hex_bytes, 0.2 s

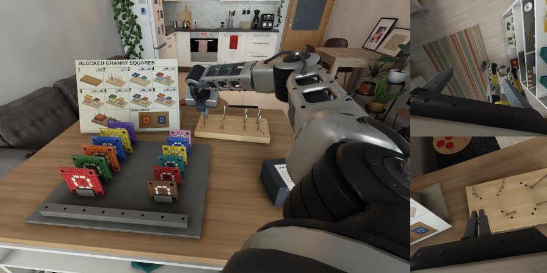R -2 350 697, 10 82 57, 99 0 -16, 5. L -397 207 -204, 0 100 0, 60 0 80, 110. Base. Head -53 34. Camera 448, 0 56 83, 100 0 0

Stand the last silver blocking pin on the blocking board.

7F87F3814800800800FFF800800800800800800000800800800800800
